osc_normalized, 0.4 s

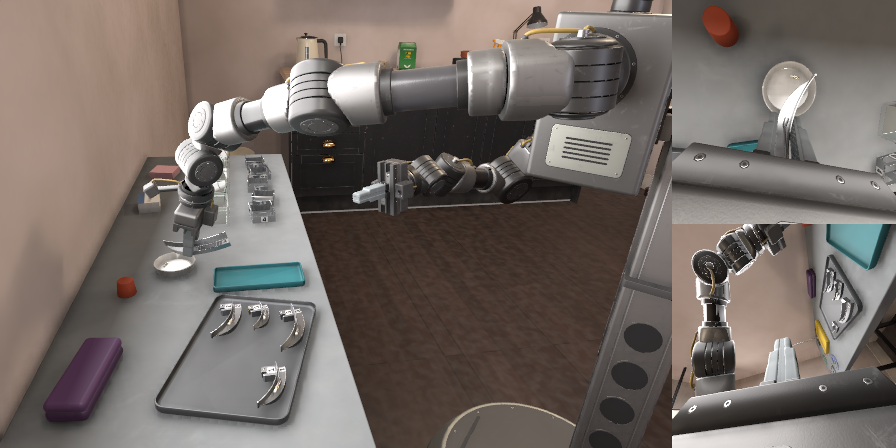R 425 249 191, 26 96 -2, -11 1 -99, 0. L 723 445 64, 27 -2 -96, 48 -86 15, 18. Camera -44 1054 553, 50 -76 -41, -83 -56 3

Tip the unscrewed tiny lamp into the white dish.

[0.000, 0.000, 0.000, 0.000, 0.000, 0.000, 1.00, -0.550, 0.315, 0.056, 0.120, 0.043, 0.666, 1.00]
